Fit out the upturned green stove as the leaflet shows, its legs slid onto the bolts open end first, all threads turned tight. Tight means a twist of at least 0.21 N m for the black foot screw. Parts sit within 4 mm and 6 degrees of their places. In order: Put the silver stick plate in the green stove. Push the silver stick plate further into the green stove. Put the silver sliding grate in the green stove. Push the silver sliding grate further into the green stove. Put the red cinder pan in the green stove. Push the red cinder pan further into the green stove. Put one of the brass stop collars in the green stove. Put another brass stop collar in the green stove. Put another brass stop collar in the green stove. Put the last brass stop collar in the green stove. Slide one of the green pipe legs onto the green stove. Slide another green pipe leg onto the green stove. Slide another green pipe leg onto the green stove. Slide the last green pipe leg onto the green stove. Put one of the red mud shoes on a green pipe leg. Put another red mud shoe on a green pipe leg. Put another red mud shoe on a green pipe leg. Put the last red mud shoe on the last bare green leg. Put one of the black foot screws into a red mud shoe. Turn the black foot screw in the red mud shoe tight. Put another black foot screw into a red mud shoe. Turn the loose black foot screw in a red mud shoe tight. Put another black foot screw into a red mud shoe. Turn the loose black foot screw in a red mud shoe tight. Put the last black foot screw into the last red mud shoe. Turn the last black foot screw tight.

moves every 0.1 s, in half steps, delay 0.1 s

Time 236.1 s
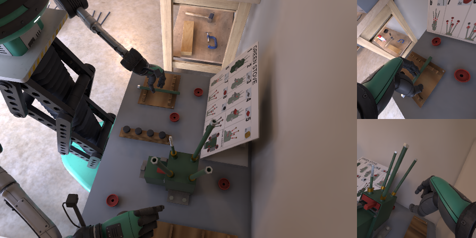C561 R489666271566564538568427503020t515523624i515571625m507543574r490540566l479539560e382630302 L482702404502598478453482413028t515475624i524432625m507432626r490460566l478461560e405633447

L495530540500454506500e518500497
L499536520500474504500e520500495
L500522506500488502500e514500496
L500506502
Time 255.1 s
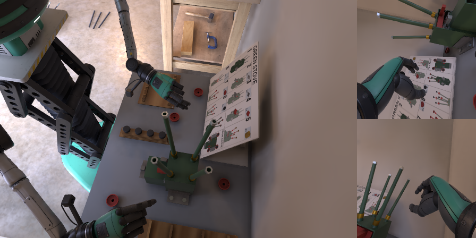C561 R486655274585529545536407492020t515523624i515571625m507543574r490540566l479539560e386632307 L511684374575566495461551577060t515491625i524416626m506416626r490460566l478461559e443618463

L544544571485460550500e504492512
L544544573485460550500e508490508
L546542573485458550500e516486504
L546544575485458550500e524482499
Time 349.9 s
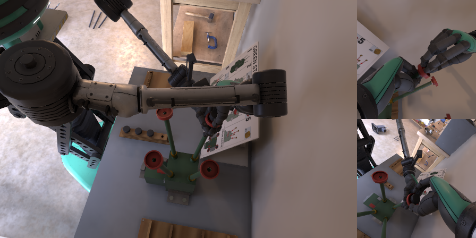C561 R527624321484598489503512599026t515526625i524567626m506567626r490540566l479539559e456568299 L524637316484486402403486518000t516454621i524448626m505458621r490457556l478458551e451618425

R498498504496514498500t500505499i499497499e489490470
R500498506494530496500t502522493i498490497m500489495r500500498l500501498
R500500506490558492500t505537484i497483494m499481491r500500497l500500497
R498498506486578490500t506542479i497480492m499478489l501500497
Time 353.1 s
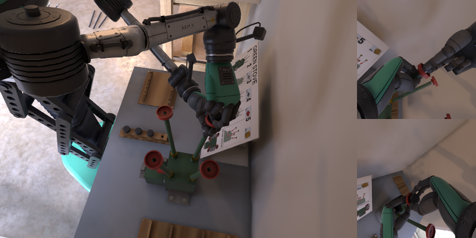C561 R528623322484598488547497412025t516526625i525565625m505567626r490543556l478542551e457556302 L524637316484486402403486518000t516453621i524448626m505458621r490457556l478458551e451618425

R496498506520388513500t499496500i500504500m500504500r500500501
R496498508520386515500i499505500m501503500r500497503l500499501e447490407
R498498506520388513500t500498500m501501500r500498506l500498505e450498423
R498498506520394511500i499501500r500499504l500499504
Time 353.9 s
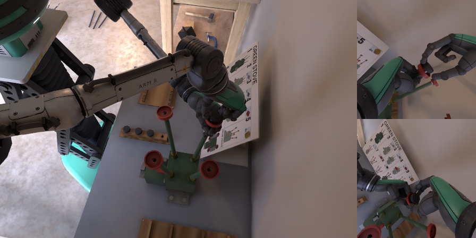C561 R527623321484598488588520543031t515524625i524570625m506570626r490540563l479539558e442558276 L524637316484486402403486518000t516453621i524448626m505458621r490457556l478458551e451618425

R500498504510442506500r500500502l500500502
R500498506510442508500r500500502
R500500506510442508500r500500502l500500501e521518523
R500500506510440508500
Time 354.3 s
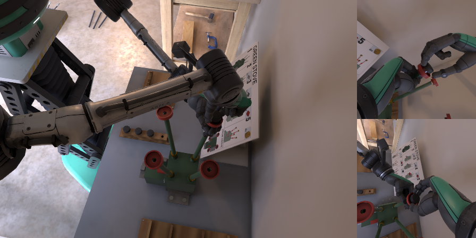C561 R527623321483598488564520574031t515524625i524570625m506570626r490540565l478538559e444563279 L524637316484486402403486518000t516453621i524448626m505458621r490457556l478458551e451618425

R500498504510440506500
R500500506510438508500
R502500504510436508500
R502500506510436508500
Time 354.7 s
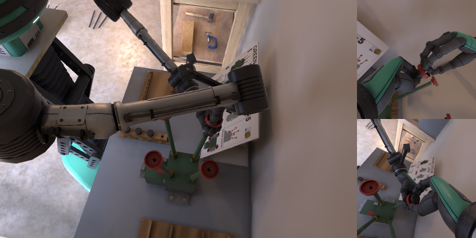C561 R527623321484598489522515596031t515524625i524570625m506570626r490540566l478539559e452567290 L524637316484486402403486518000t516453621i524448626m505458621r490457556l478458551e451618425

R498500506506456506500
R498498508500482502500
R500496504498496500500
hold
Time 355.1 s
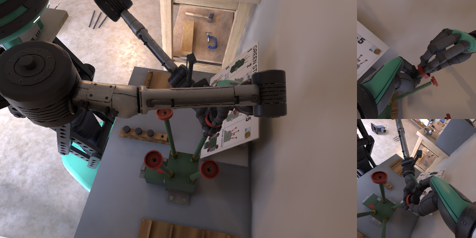C561 R527624321484598489502512599031t515524625i524570625m506570626r490540566l478539559e456568300 L524637316484486402403486518000t516453621i524448626m505458621r490457556l478458551e451618425

hold
R500498506498504500500t500502500i500499500m501498500
R498498506498508500500t500505500i500495500m501495500
R498498506498512498500t500505500m500495500
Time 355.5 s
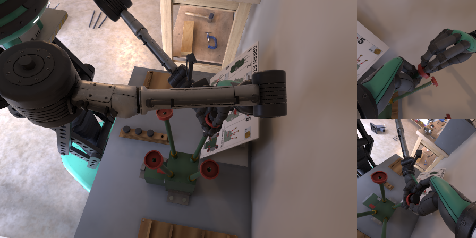C561 R527624321484598489505512599028t515526625i524568625m507568626r490540566l478539559e456568299 L524637316484486402403486518000t516453621i524448626m505458621r490457556l478458551e451618425

R498498506496522496500t500505500i500495500m500499500
R500500504490548494500t501508498i500497499m500495498e462490429
R500500506486574490500t503524492i499490497m499487495r500500498l500501498
R498498506486586488500t505537483i497482493m499479491r500500497l501500497e448474419
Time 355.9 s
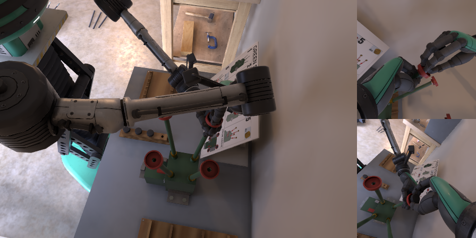C561 R527624321484598487538518591022t515529624i524565625m507567626r490540565l478539559e449566285 L524637316484486402403486518000t516453621i524448626m505458621r490457556l478458551e451618425

R498498506486590488500t506541479i497479492m499477489l501501497
R498498508484592488500i497478492m499476489r500500497l501501497
R500498508484592488500r500500497e483458482
R500498508484590488500t507539481i495481493l500500498e500458502
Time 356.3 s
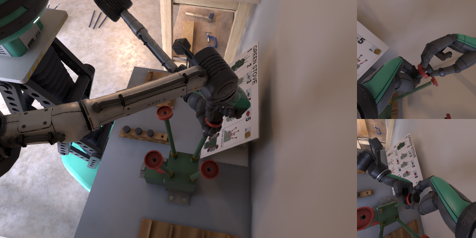C561 R527624322484598488588520544019t513530624i526562625m509567626r490540561l479540555e442558276 L524637316484486402403486518000t516453621i524448626m505458621r490457556l478458551e451618425

R498498506484592488500t507534485i495485494m496480491r500500497l500500498e512482514
R500498506482602489500t507529488i496488495m496482493l500500498
R500498504480610487500t507524491i497489496m497485494r500501497l500501498
R500498504478612487500t506522492i498489496m499485494l500501498
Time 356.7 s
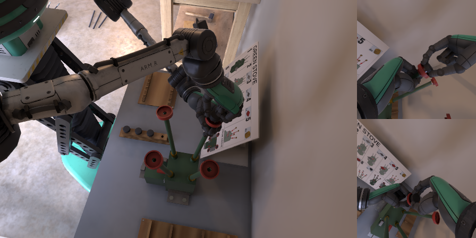C561 R528624322484598490595512470021t515530624i524564625m506567626r490540558l479540553e447555282 L524637316484486402403486518000t516453621i524448626m505458621r490457556l478458551e451618424

R500498504478614489500t504524491i498487496m500484494e555506588
R500498504478614489500t502530488i498483494m500482493r499501499l500501499e555504606
R500496506478610489500t502534485i497481494m499481492
R500496506480602489500i497482493m499482492r500501499
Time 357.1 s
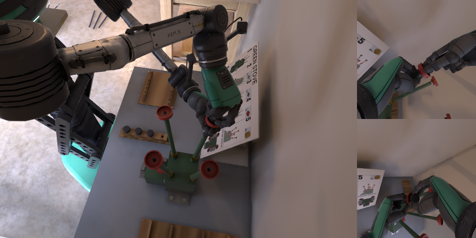C561 R528624322484598489531495405020t518529624i524563625m505565625r490542557l478542551e457557303 L524637316484486402403486518000t516453621i524448626m505458621r490457556l478458551e451618424

R500496506482590491500t501531487i497486495m500484493r500502499
R496496506488558494500t501528489i497487495m501486494
Rt500525491i497489497m500488495
Rt501527489i497487496m499486494
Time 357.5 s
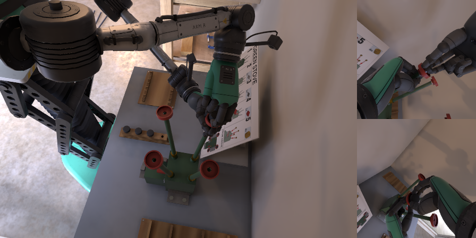C561 R528624321484598489496488401021t517529624i524564625m507566625r490543556l478542551e461563318 L524637316484486402403486518000t516453621i524448626m505458621r490457556l478458551e451618425

Rt501528489
R498498506500500500500t500528489
hold
hold
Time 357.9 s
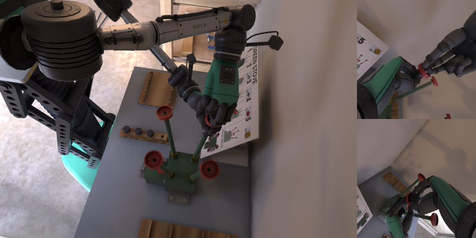C561 R528624321484598489496488401021t517529624i524564625m506566625r490543556l478542551e461563318 L524637316484486402403486518000t516453621i524448626m505458621r490457556l478458551e451618425

hold
R498496506500494502500t500525491i498488496m499487495
R498496506502482504500t500512497i499494498m500494498
R498496506508450506500t500499500i500501500m501500500
R498494508514418510500m501501500
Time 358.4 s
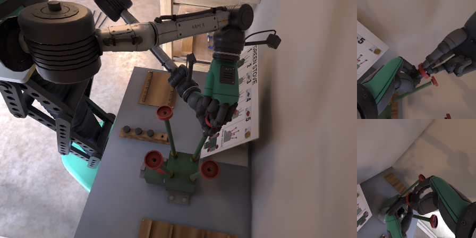C561 R528624321484598488513490401022t517528625i524565625m506566626r490543556l478542551e460561312 L524637316484486402403486518000t516453621i524448626m505458621r490457556l478458551e451618424

R498494508518400513500t500499500i500502500m500502500e467460395
R496496508518390513500t499499500i500502500m500502500e459468395
R496498508518386513500t499497500i500504500m500504500e449480397
R496498506520386515500t498496500i500504500r500498503l500498504e445490408
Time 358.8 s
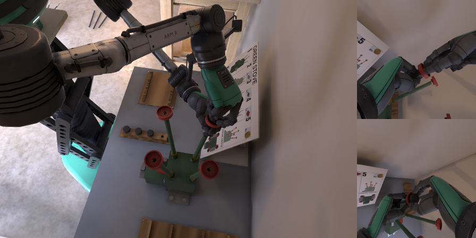C561 R528624322483598488586508450029t517525625i524569625m507570626r490543556l478542551e452555290 L524637316484486402403486518000t516453621i524448626m505458621r490457556l478458551e451618425

R496498506520390515500i500502500r500499503l500499503
R498496504520394511500t499499500m500499500r500498506l501498506
R500498504518406509500r500499503l501500503
R502498504514424508500l500500503
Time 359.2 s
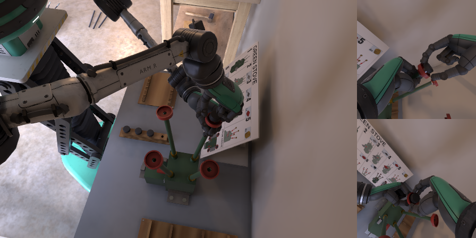C561 R527623322483598488597518516032t516523625i524570625m507571626r490541561l479540556e443557277 L524637316484486402403486518000t516453621i524448626m505458621r490457556l478458551e451618424

R500498506512436506500m500499499r500500502l500500502e496514490
R500498506510442508500
R500498504510442508500r500500502
R500498504510442508500r500500502l501500501
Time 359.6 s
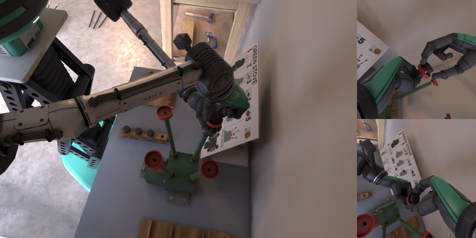C561 R527623322484598488578520559032t516523625i524570625m506570625r490541563l478540558e443561277 L524637316484486402403486518000t516453621i524448626m505458621r490457556l478458551e451618425

R500498504510442506500r500500502
R498498506510442506500
R498500506510440508500r500499501
R500500506510438508500r500499501
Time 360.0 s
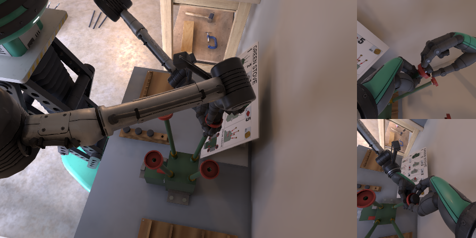C561 R527623321484598489544517588032t516523625i524570625m507570625r490541565l479540559e447566283 L524637316484486402403486518000t516453621i524448626m505458621r490457556l478458551e451618425

R502498506508436508500
R502500504508436508500
R500500506506458506500
R498498508502484502500
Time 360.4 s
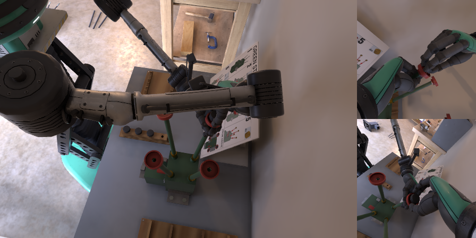C561 R527624321484598489504512599032t516523625i524570625m507570625r490540566l479540559e456568299 L524637316484486402403486518000t516453621i524448626m505458621r490457556l478458551e451618425

hold
hold
R500498504498500500500
hold
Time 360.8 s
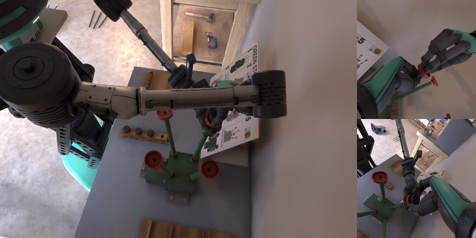C561 R527623321484598489502512599032t516523625i524570625m507570625r490540566l479540559e456568300 L524637316484486402403486518000t516453621i524448626m505458621r490457556l478458551e451618425

Rt499505500i500495500m500496500
R498498506498504500500t499506500
R498498506498510498500t500506500i500494500m500496500
R498498506496516498500t501505499i500498500m500498500
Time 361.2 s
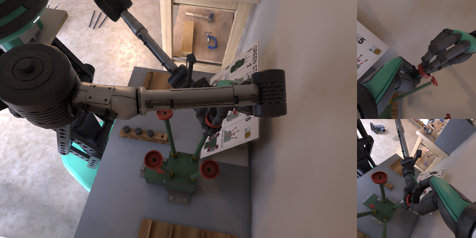C561 R527623321484598489506512599024t515527625i524565626m507568625r490540566l479540559e455568298 L524637316484486402403486518000t516453621i524448626m505458621r490457556l478458551e451618425

R500500506494530496500t502521493i499491497m499490496r500501498l500500499
R500500506490556492500t504536484i497484493m499482492r500500497l500500497
R498498506486578490500t505540480i497481492m499479490
R498498506486588488500t503532486i498485495m499483493r500500497
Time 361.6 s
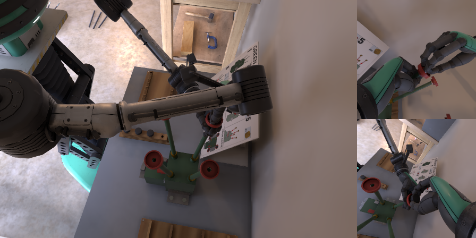C561 R527624321484598488543518588020t516531624i523563625m506567625r490540563l479540557e447568284 L524637316484486402403486518000t516453621i524448626m505458621r490457556l478458551e451618425

R500498506486590488500t504534484i498483494m499481491r500500497l501501498
R500498508484592488500t504538481i497481493m499478490l501501498e471466465
R500498506484592488500t504537481i496482493r500500497l500501498e488464484
R500498506484592488500t504536482i496483493m499479490l500500498
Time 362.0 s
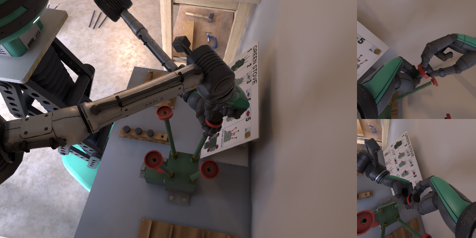C561 R527624322484598489590519539019t515531624i524563625m508567625r490540560l479541554e441562276 L524637316484486402403486518000t516453621i524448626m505458621r490457556l478458551e451618425

R500498506482598489500t504534484i497484494m498480491r500501497l500500498
R502498504482604489500t504533485l500501498
R502498504480608489500t504532485i497484494
R502498504478612489500t504531486i497485495m498481492r499501499l500501499
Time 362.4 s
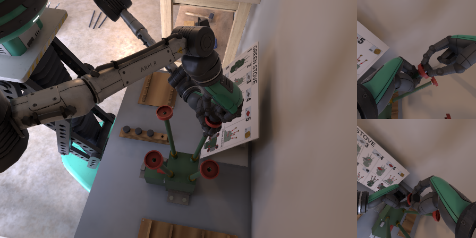C561 R528624322484598490593511464019t516531624i524563625m507567625r490541557l478541552e447560283 L524637316484486402403486518000t516453621i524448626m505458621r490457556l478458551e451617424

R500496504478614489500t503530487i497486495
R500496502478612489500m498482493r500501499l500500499e551512603
R500496502480606489500r500501499
R498496504482600489500m499483493
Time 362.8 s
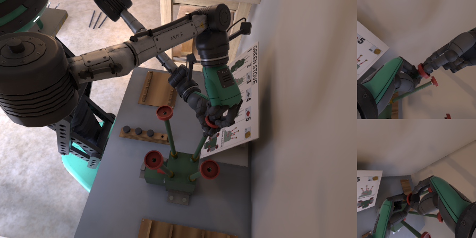C561 R528624322484598489535495407019t517530624i524563625m505566625r490542556l478542551e458563303 L524637316484486402403486518000t516453621i524448626m505458621r490457556l478458551e451618424

R496496504484584490500
R494496506490546496500
Rt499530487m500485493r500501500
hold
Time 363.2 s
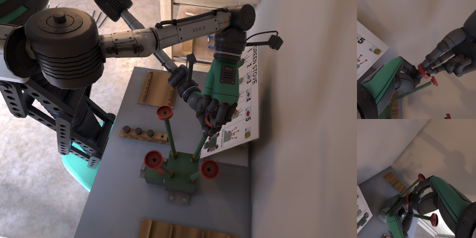C561 R528624321484598488497487401020t518530624i524564625m506566625r490543556l478542551e460567317 L524637316484486402403486518000t516453621i524448626m505458621r490457556l478458551e451618425

R496496506500500500500
Rt498531486m500484493
hold
R498496506500500500500
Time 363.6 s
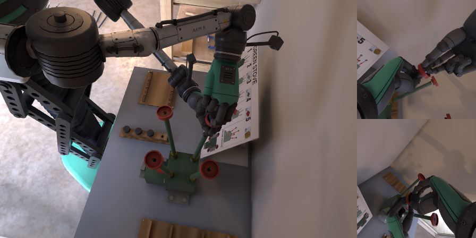C561 R528624321484598488496487401020t518530624i524564625m506566625r490543556l478542551e460567318 L524637316484486402403486518000t516453621i524448626m505458621r490457556l478458551e451618425

hold
hold
hold
R496496506500494502500t497525491i498489497m499488495
R496496506504482504500t499509498i499496499m500496499
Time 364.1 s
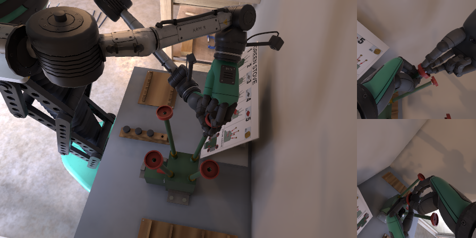C561 R528624321484598488497487401020t518530624i524564625m506566625r490543556l478542551e460567318 L524637316484486402403486518000t516453621i524448626m505458621r490457556l478458551e451618425

R496494506508452506500t500499500i500501500m500501500
R496494506514422510500t500499500i500501500
R496494506516408512500t499499500i500502500m500502500e469474395
R496496506516404512500t499499500i500502500m500502500 Le498502510
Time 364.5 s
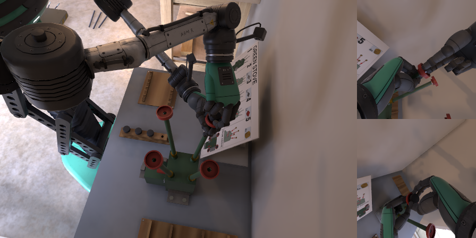C561 R528623321484598488544496410025t519527625i524566625m506567625r490543556l478542551e457563300 L524637316484486402403486518000t516453621i524448626m505458621r490457556l478458551e451618425

R496498508516404514500t499497499i500503500m500503500
R498496508518402513500t499497499i500503500m500501500
R498500508518402511500
R498498508516408510500t499498500i500500499r500499502l500499501
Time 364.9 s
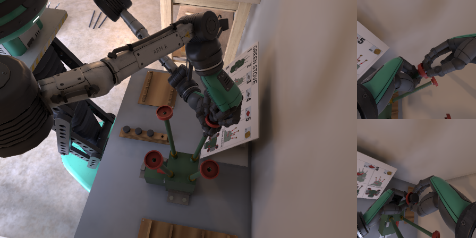C561 R528624321483598488592511461031t518524624i524570625m506570625r490543556l478542551e448561283 L524637316484486402403486518000t516453621i524448626m505458621r490457556l478458551e451618424

R498498508510442506500i500499500e475498467
R498498508504478500500l500500501
R500496508r500500501l500500501
R500496508500498500500
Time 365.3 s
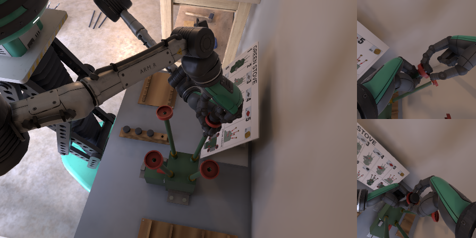C561 R527624321484598488598514486031t517523624i524569625m506569625r490542558l478541552e444561279 L524637316484486402403486518000t516453621i524448626m505458621r490457556l478458551e451618425

hold
Rt498502500i500498500m500498500r500498508l501498507
R500498508500504500500t498507500i500495500m500496500
R500498508498508500500t498504500m500495500
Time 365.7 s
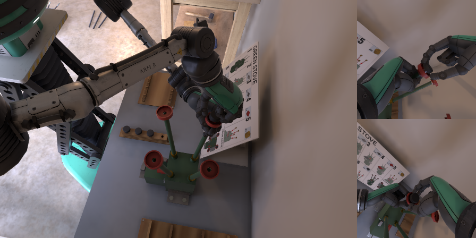C561 R527624321484598488598514486028t516525624i524568625m506569625r490540564l478539558e444561279 L524637316484486402403486518000t516453621i524448626m505458621r490457556l478458551e451618425

R500498508498514498500t499503500i500501500m500501500
R498498508496524496500t500503501
R498498506490548494500t501507498i499494498m500495498r500500499
R500500506486574492500t502523492i498485496m499486495r500500497l500501498
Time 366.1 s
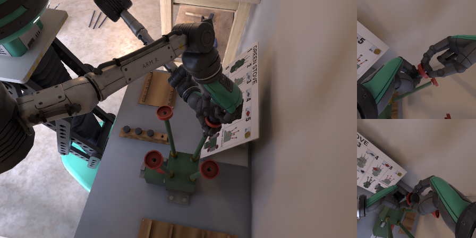C561 R527624322484598489590510458023t515530624i524567625m506568625r490540566l479539559e447561282 L524637316484486402403486518000t516453621i524448626m505458621r490457556l478458551e451618425

R502500508484588490500t504536482i497477492m499478491l501500497e540502565
R502498508484590488500t505539480i496477492m499479491r500500497l501501497e542502577
R500498506482590489500t506539480i496478492m499479491r500500497l501501498
R500496504484588490500r500500497l501500498
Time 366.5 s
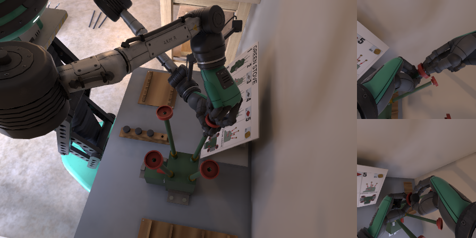C561 R528624322485598489551498414020t514531624i524565625m506566625r490540562l479540556e456562298 L524636316484486402403486518000t516453621i524448626m505458621r490457556l478458551e450617424

R500498504484588490500r500500497l500500498
R500496504484584490500t506538481i497479492r500500497l500500498
R498496504490552494500t505536483i497480493m500482492l500500498
R498496504496518498500t504533484i498481493m501483492r500501497l500501498
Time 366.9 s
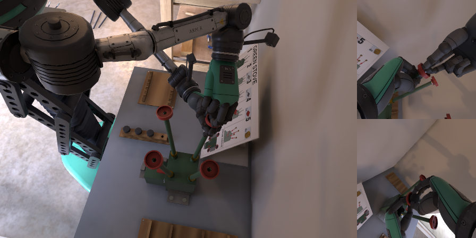C561 R528624322484598489497488401020t515530624i523565625m505566625r490540559l479540553e460567317 L524637316484486402403486518000t516453621i524448626m505458621r490457556l478458551e450617424

Rt503531486i498482494m501484493l500501498
Rt503530487i498483494m500485493
Rt503529488i497485495m499486494r499501499l500501499
Rt502528489
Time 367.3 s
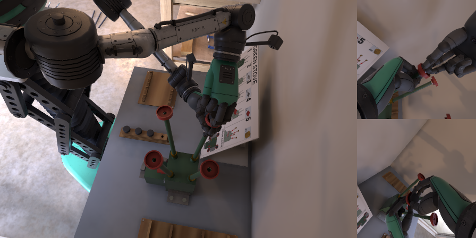C561 R528624322484598489496488401020t515530624i525564625m506566625r490541557l478541552e460567317 L524637316484486402403486518000t516453621i524448626m505458621r490457556l478458551e450617424

R498498506500496502500t501515496i498492498m500493498r500501500 L507506526
R498498506500492502500t500499500i500499500m501500500r501499500l500499500 L507508530
R498496506504470504500i500501500m500501500 L509510534
R498498506510436508500t500499500i500502500m500502500e486476416 L509510538
